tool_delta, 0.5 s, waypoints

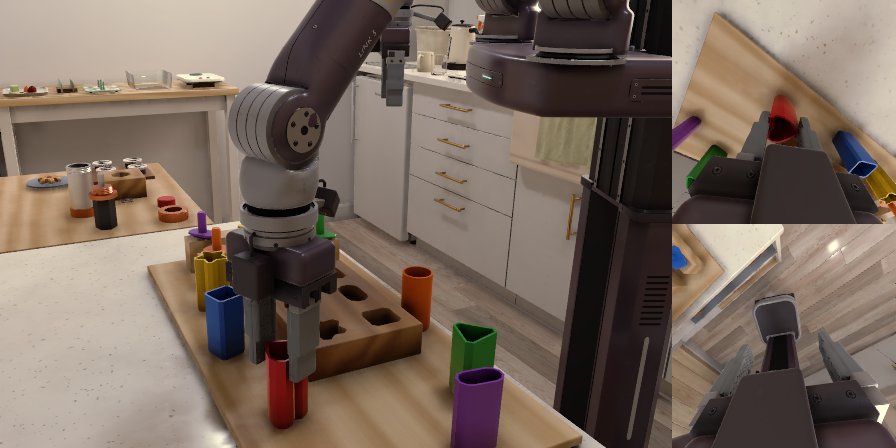R 103 157 1191, 0 100 0, -2 0 100, 94. L -49 319 539, 0 100 0, -79 0 61, 41. Base. Camera 397, 0 32 95, 100 -1 0

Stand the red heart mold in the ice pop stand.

R500499500500500500500 L482517459500500538493 B500500500
